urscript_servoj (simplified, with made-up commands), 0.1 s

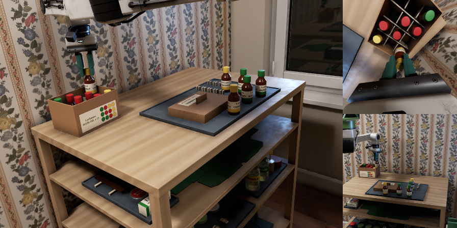R joints -33 83 84 46 -81 -90 28, 976 70 160, 0 0 -100, 65 76 0, 23. Torso joints 432. Base. Camera 50 644 412, 64 -67 -38, -74 -66 -8
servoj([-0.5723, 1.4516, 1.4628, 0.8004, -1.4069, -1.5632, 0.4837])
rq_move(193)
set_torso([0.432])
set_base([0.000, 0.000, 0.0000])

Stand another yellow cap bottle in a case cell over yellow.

servoj([-0.5664, 1.4255, 1.4882, 0.7832, -1.4055, -1.5233, 0.4912])
rq_move(255)
set_torso([0.431])
set_base([0.000, 0.000, 0.0002])
